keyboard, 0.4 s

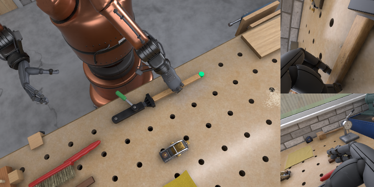R -337 604 319, 90 39 -18, -20 1 -98, 81, tips 13 -10 103, 18 89 104, 3 90 105, -11 90 102. L 75 813 397, 36 92 17, -48 3 88, 11, tips 12 -21 105, 13 -51 106, 6 -37 55, -8 -35 49. Camera 826, -8 90 42, 100 9 0

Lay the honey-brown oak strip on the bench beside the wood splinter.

L> z9 thumb -1 14 1 index -2 -17 2 middle 0 0 1 ring 0 0 1
